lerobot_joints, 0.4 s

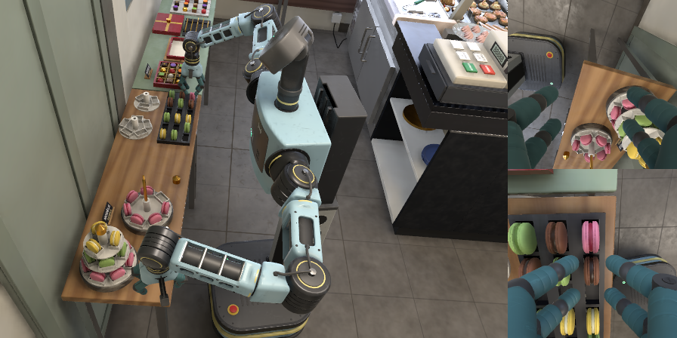R joints 55 112 -84 101 -81 62 -2, 267 -583 87, 0 1 -100, -98 19 0, 24, tips 19 -20 131, 19 20 131, -19 20 131, -19 -20 131. L joints 108 86 -99 108 -76 92 30, 411 372 242, 3 -20 -98, 99 11 0, 63, tips 19 40 131, 19 -40 131, -19 -40 131, -19 40 131. Torso joints 692. Base. Camera 378 896 1203, -19 -66 -73, -98 16 11
{"right_j1.pos": 55.0, "right_j2.pos": 112.2, "right_j3.pos": -83.7, "right_j4.pos": 101.2, "right_j5.pos": -80.9, "right_j6.pos": 62.1, "right_j7.pos": -1.9, "right_grip.pos": 22, "right_thumb_x.pos": 18.6, "right_thumb_y.pos": -20.1, "right_thumb_z.pos": 131.0, "right_index_x.pos": 18.6, "right_index_y.pos": 20.3, "right_index_z.pos": 131.2, "right_middle_x.pos": -18.6, "right_middle_y.pos": 19.9, "right_middle_z.pos": 131.4, "right_ring_x.pos": -18.6, "right_ring_y.pos": -20.4, "right_ring_z.pos": 130.7, "left_j1.pos": 108.2, "left_j2.pos": 86.0, "left_j3.pos": -98.9, "left_j4.pos": 108.5, "left_j5.pos": -75.5, "left_j6.pos": 92.4, "left_j7.pos": 30.1, "left_grip.pos": 57, "left_thumb_x.pos": 18.5, "left_thumb_y.pos": 39.8, "left_thumb_z.pos": 131.0, "left_index_x.pos": 18.6, "left_index_y.pos": -39.8, "left_index_z.pos": 131.5, "left_middle_x.pos": -18.6, "left_middle_y.pos": -39.8, "left_middle_z.pos": 131.5, "left_ring_x.pos": -18.6, "left_ring_y.pos": 39.6, "left_ring_z.pos": 131.3, "t1.pos": 692.3, "forward.pos": 0.0, "left.pos": 0.0, "turn_left.pos": 0.0}

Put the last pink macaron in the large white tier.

{"right_j1.pos": 54.9, "right_j2.pos": 109.2, "right_j3.pos": -86.8, "right_j4.pos": 93.5, "right_j5.pos": -79.3, "right_j6.pos": 59.8, "right_j7.pos": -7.6, "right_grip.pos": 22, "right_thumb_x.pos": 18.6, "right_thumb_y.pos": -19.9, "right_thumb_z.pos": 130.9, "right_index_x.pos": 18.6, "right_index_y.pos": 20.1, "right_index_z.pos": 131.0, "right_middle_x.pos": -18.6, "right_middle_y.pos": 19.7, "right_middle_z.pos": 131.2, "right_ring_x.pos": -18.6, "right_ring_y.pos": -20.8, "right_ring_z.pos": 130.7, "left_j1.pos": 108.2, "left_j2.pos": 86.1, "left_j3.pos": -98.9, "left_j4.pos": 108.5, "left_j5.pos": -75.6, "left_j6.pos": 92.3, "left_j7.pos": 30.1, "left_grip.pos": 57, "left_thumb_x.pos": 18.5, "left_thumb_y.pos": 39.7, "left_thumb_z.pos": 131.4, "left_index_x.pos": 18.6, "left_index_y.pos": -40.2, "left_index_z.pos": 131.5, "left_middle_x.pos": -18.6, "left_middle_y.pos": -40.2, "left_middle_z.pos": 131.5, "left_ring_x.pos": -18.6, "left_ring_y.pos": 40.0, "left_ring_z.pos": 131.4, "t1.pos": 692.5, "forward.pos": 0.0, "left.pos": 0.0, "turn_left.pos": 0.0}
